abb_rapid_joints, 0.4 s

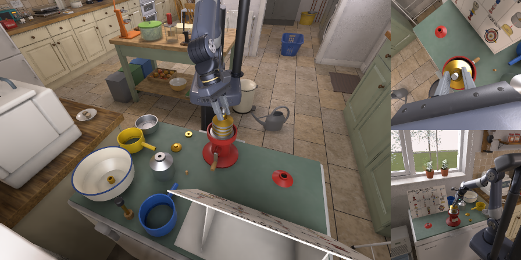R joints 0 20 101 29 47 107, 484 77 237, 25 35 -90, 82 -57 0, 29. Torso joints 580. Base. Camera 991 58 645, -71 -12 -69, -12 99 -5
MoveAbsJ [0.4,19.8,101.2,28.8,47.4,106.9], vmax, fine, tool0;
g_MoveTo 29.3;
Set_torso [580.0];
Set_base [0.0,0.0,0.0];

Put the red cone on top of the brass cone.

MoveAbsJ [0.5,19.9,101.3,28.8,47.5,106.8], vmax, fine, tool0;
g_MoveTo 47.3;
